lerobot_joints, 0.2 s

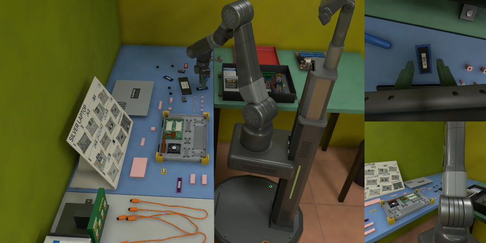R joints 35 32 98 0 50 -60, 375 -296 32, 0 1 -100, -44 90 1, 41. Torso joints 374. Base. Camera 95 1314 1151, 18 -74 -65, -97 -24 0
{"j1.pos": 34.5, "j2.pos": 31.9, "j3.pos": 98.1, "j4.pos": 0.1, "j5.pos": 50.3, "j6.pos": -60.4, "grip.pos": 37, "t1.pos": 373.5, "forward.pos": 0.0, "left.pos": 0.0, "turn_left.pos": 0.0}

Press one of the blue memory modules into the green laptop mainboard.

{"j1.pos": 34.6, "j2.pos": 33.3, "j3.pos": 99.1, "j4.pos": 0.2, "j5.pos": 47.3, "j6.pos": -61.0, "grip.pos": 38, "t1.pos": 373.5, "forward.pos": -0.2, "left.pos": 0.1, "turn_left.pos": 0.0}
